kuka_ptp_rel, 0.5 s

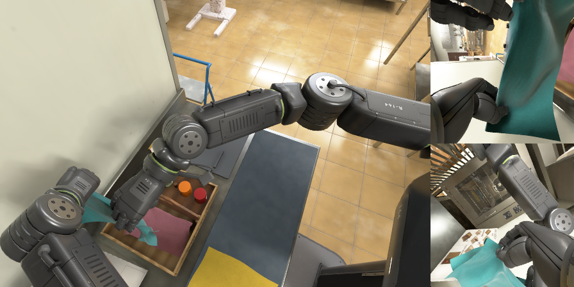R joints 96 -7 -86 49 121 -39 -50, 592 241 410, 26 39 -88, -2 92 40, 0, tips 14 39 101, 17 50 105, 4 46 104, -11 43 102, -23 45 92. L joints 98 32 -91 45 110 -54 -91, 754 259 390, 65 24 -72, -14 97 19, 0, tips 14 -39 102, 18 -49 105, 3 -48 104, -10 -45 102, -23 -46 92. Torso joints 888. Base. Camera 391 239 857, 29 -44 -85, -86 -51 -3

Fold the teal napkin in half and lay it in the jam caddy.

R: PTP_REL {A1 -0.43, A2 0.21, A3 -0.36, A4 0.51, A5 -0.08, A6 0.57, A7 -0.05}
L: PTP_REL {A1 -0.49, A2 0.13, A3 -0.16, A4 0.18, A5 0.11, A6 0.57, A7 -0.19}
SET_torso({t1 -43.6})
